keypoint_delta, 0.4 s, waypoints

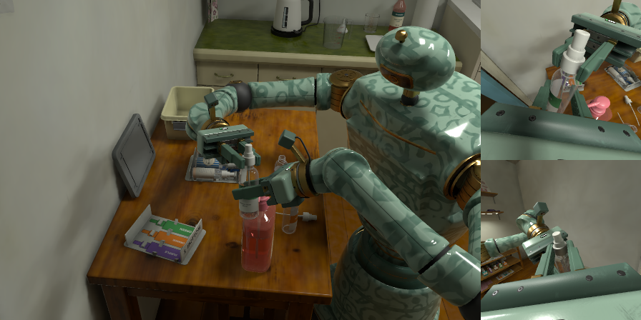R 21 499 656, 47 -14 -87, -88 -13 -46, 24. L 16 559 638, -81 49 32, 49 26 83, 36. Base. Camera 1618, 1 60 80, 100 -1 0

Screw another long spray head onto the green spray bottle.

R499501500514502506487498492 L500500500498498496503500504 B500500500
